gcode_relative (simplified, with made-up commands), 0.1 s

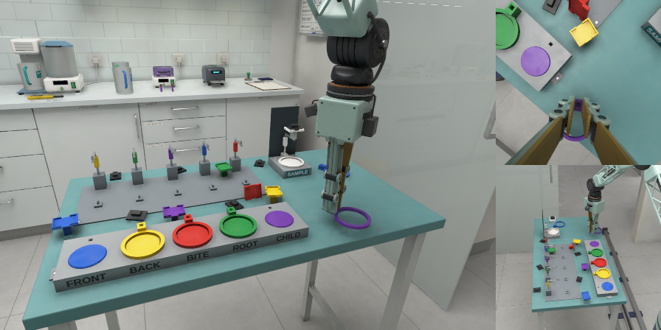R 354 -758 50, 0 0 -100, 56 -83 0, 15. Base. Camera -153 -353 411, 85 -33 -41, -35 -94 2

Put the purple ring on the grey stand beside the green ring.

G91 G1 X9.0 Y20.7 Z6.5 A0.0 B0.1 C-6.2 S11.7
